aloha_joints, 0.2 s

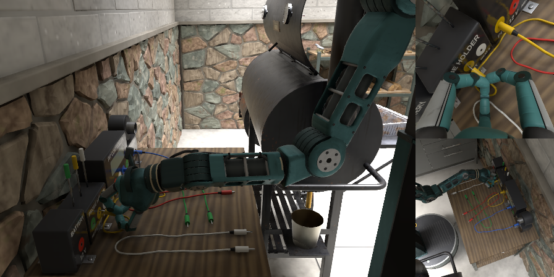R joints -7 16 79 -47 -25 -150, 653 -25 914, 55 -33 -77, -82 -7 -56, 0, tips 0 0 132, 9 5 138, -9 5 138. Torso joints 751. Base. Camera 493 626 1354, -8 -93 -37, -100 9 -2
[-0.116, 0.274, 1.371, -0.820, -0.443, -2.616, 0.00, 0.000, 0.000, 0.132, 0.009, 0.005, 0.138, -0.009, 0.005, 0.138, 0.751, 0.000, 0.000, 0.000]

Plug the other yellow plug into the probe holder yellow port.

[-0.116, 0.274, 1.371, -0.816, -0.444, -2.619, 0.18, 0.000, 0.015, 0.117, -0.021, -0.012, 0.101, 0.022, -0.013, 0.100, 0.751, 0.000, 0.000, 0.000]
